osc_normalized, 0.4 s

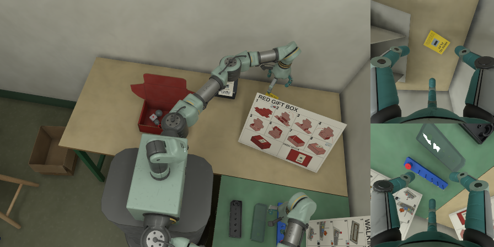R 527 -38 905, 0 0 -100, -4 100 0, 79, tips 0 -48 147, 41 24 147, -41 24 147. L 504 630 952, 0 0 -100, -49 87 0, 101, tips 0 59 147, 51 -29 147, -51 -29 147. Base. Camera 148 -317 2163, -5 48 -88, 99 12 0

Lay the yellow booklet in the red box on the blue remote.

[0.000, 0.000, 0.000, 0.000, 0.000, 0.000, -0.12, 0.000, 0.000, 0.000, 0.000, 0.000, 0.000, 0.000, 0.000, 0.000, 0.001, -0.001, -0.188, 0.000, 0.000, 0.000, -0.42, 0.000, 0.000, 0.000, 0.000, 0.000, 0.000, 0.000, 0.000, 0.000, 0.000, 0.000, 0.000]
